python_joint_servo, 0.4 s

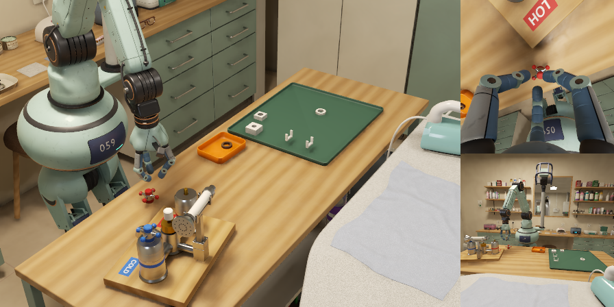R joints 17 25 121 3 29 129, 393 -122 110, 0 0 -100, -85 -52 0, 22, tips 0 -20 145, 16 9 145, -16 9 144. Torso joints 317. Base. Camera 1333 -1040 996, -51 67 -54, 81 59 -2
arm.servo_j([0.298, 0.436, 2.118, 0.050, 0.512, 2.256])
arm.gripper.move(0.022)
arm.move_thumb(0.000, -0.020, 0.145)
arm.move_index(0.016, 0.009, 0.145)
arm.move_middle(-0.016, 0.009, 0.144)
torso.move(0.317)
base.move(0.000, 0.000, 0.000)

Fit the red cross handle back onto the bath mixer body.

arm.servo_j([0.299, 0.464, 2.236, 0.067, 0.369, 2.293])
arm.gripper.move(0.020)
arm.move_thumb(0.000, -0.021, 0.146)
arm.move_index(0.017, 0.010, 0.146)
arm.move_middle(-0.017, 0.010, 0.146)
